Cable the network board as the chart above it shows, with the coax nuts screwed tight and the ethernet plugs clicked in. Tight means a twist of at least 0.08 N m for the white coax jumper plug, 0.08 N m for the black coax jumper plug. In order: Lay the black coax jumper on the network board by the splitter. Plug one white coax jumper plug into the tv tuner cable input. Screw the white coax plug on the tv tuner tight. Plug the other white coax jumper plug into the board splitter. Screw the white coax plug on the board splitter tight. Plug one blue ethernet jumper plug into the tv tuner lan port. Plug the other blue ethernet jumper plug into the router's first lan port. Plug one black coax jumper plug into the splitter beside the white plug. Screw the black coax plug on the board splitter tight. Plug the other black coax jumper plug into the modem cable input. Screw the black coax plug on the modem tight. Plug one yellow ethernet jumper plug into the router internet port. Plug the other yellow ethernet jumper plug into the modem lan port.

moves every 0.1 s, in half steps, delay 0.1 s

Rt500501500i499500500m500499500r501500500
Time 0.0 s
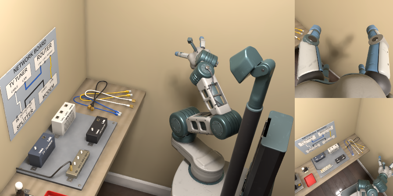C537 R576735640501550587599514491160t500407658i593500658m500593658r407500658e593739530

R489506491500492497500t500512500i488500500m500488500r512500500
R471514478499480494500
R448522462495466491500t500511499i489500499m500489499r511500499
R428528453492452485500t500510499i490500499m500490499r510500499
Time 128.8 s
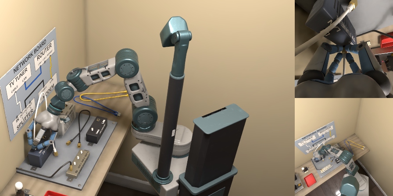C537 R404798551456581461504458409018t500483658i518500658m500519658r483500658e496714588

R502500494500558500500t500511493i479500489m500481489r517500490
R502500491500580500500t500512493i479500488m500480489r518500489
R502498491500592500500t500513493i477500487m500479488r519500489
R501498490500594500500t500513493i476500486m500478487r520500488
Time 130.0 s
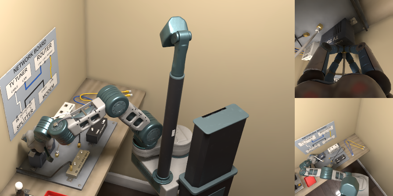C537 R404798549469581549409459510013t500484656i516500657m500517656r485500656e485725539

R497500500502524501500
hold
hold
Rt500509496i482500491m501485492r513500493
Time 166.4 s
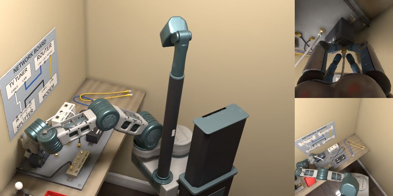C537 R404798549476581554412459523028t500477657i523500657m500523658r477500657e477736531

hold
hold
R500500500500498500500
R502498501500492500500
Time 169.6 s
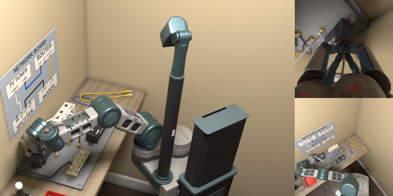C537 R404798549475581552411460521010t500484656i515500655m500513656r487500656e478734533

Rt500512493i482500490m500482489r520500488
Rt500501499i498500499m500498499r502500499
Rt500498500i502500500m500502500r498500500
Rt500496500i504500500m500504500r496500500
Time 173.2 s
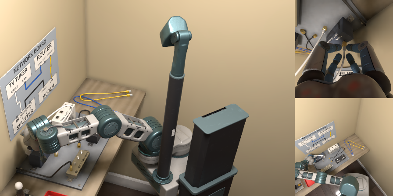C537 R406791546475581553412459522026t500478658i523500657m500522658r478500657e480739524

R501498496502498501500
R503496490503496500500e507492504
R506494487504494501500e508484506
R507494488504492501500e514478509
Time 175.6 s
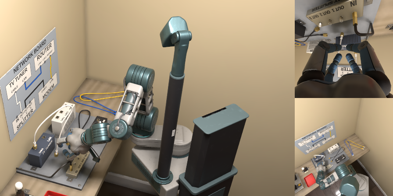C537 R437795547440569541420449468026t500478658i523500657m500522658r478500657e509713561

R502502507498492499500t500501500i498500500m500499500r501500501
R504504514498484499500t500503499i495500498m500495498r503500499
R509506526497474497500t500501500i499500500m500499500r499500500
R514512533495464496500r500500501
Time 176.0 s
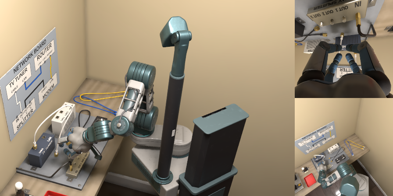C537 R438796549438570535422449462022t500479657i520500657m500520657r479500657e511713566

R509530539494460498500r500500501
R498546540493462499500
R486548533490470499500
R480540527489478501500e502506541
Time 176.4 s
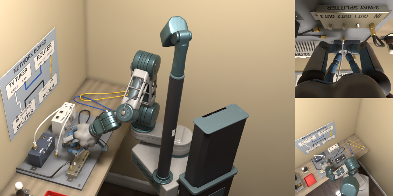C537 R438803556431571514435448445023t500479658i521500657m500521657r479500658e515711583

R479528522490488502500e497508526
R484518516492492501500
R491510505
hold
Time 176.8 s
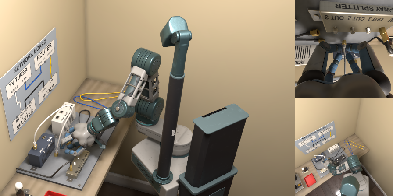C537 R434808559430571503440444443023t500479658i521500657m500521657r479500658e515712589

R499500502
hold
hold
R484518500500498500500t500499500i501500500m500501500r499500500e486510491
R472534500500496500500e474518484
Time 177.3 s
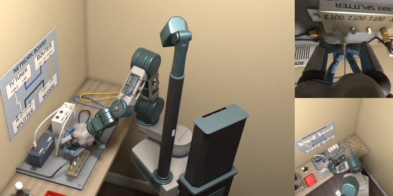C537 R434809560430571503440444443023t500479658i521500657m500521657r479500658e515712590

R472532503500496500500e474518484
R477518502
R482506503
R487502503
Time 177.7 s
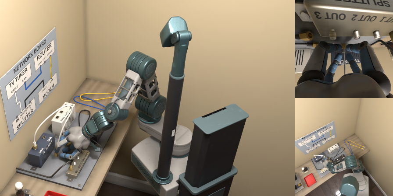C537 R429814560430571502442444441025t500478658i522500657m500522658r479500658e510715586

R494500501
hold
hold
Rt500508500i493500500m500493500r507500500
Rm500488496r512500496
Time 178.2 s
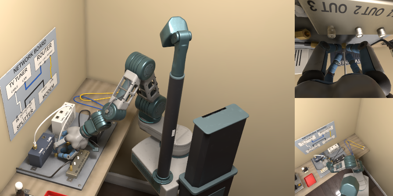C537 R427815560430571501442444441025t500478658i522500657m500522658r478500658e509715586

Rt500507500i493500500m500488495r513500495
Rm500487494r514500494
R500500500m500488495r513500494
Rm500488495r513500494
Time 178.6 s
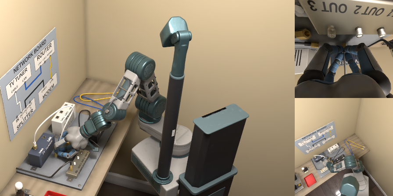C537 R427815560430571501442444441010t500486658i515500657m500515656r486500656e509715586

Rm500487494r513500493
Rr513500493
Rr514500493
hold
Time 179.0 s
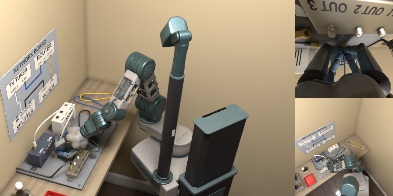C537 R427815560430571501442444441008t500486658i514500657m500513656r487500656e509715586

Rm500486493r515500492
Rm500485492
hold
R500498500
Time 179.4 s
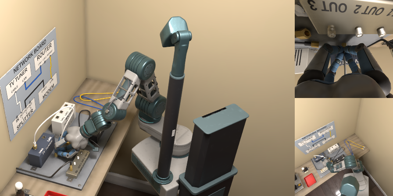C537 R427815560430571501442444441008t500486658i514500657m500513656r487500656e509715586

R503496500
R504490498
R506482499
R508474499m500486492
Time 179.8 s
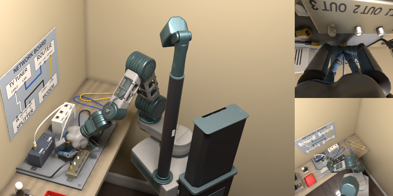C537 R427814560430571501442444441007t500486658i514500657m500513656r488500656e510715587

R508468499
R507474498
R503488500
hold
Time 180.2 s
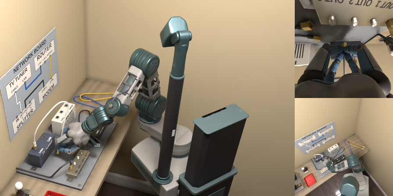C537 R429808560430571501442444441007t500486658i514500657m500513656r488500656e514713590

hold
hold
R501488498503490500500
R504474498506476499500
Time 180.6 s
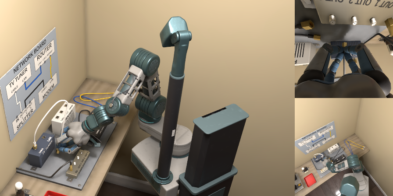C537 R429808560430571501442444441007t500486658i514500657m500513656r488500656e514713591

R507464498507464501500
R509460495510456501500
R517462488510450501500
R527468483510450501500
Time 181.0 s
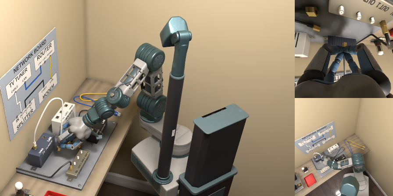C537 R430801558431572489458448426007t500486658i514500657m500513656r488500656e520711600

R535478477510450501500
R540488471511450499500
R544498469510450498500
R547508466508452499500
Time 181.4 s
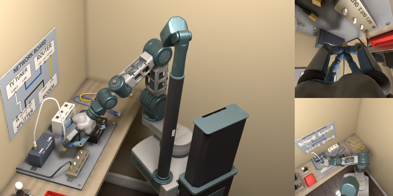C537 R437796553439573470488454412007t500486658i514500657m500513656r488500656e528711608

R544518466508456499500
R536526470507462498500
R517530483504478498500
R501530496500492500500
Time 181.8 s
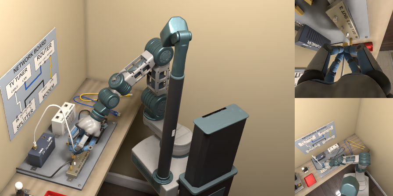C537 R446799546450576458515460410007t500486658i514500657m500513656r488500656e528711609

R497520500
R497508503
hold
hold
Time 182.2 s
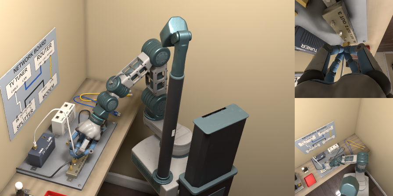C537 R447804545453576455521460411007t500486658i514500657m500513656r488500656e525711607

hold
R501504498508500499500
R501508498516500500500
hold
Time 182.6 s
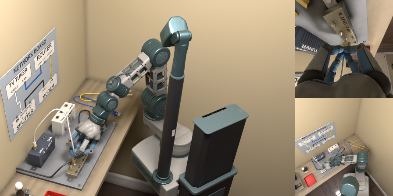C537 R447804545453576456520461410007t500486658i514500657m500513656r488500656e525711607

R500502500504500501500
hold
hold
R501500498
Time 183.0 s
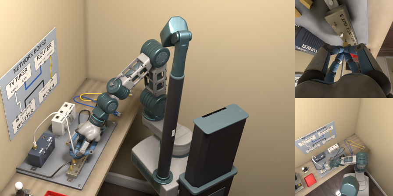C537 R447805545453579461521467408007t500486658i514500657m500513656r488500656e524711606

hold
hold
R500502500
R501502498
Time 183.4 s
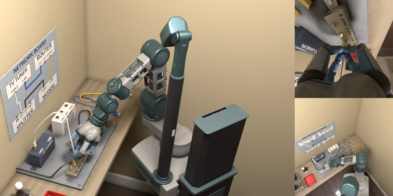C537 R447805545453579461521467408007t500486658i514500657m500513656r488500656e524711606

R501504498
R500504500
R500506500
R500504500
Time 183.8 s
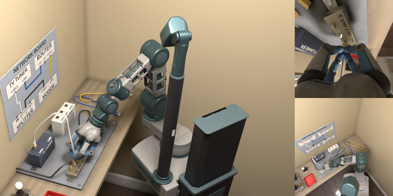C537 R447806545453579461521467408007t500486658i514500657m500513656r488500656e524711605

hold
R500504500
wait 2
R500502500t500491500i509500500m500512502r488500502
R500500500m500514502r486500502
Rm500514502r485500501
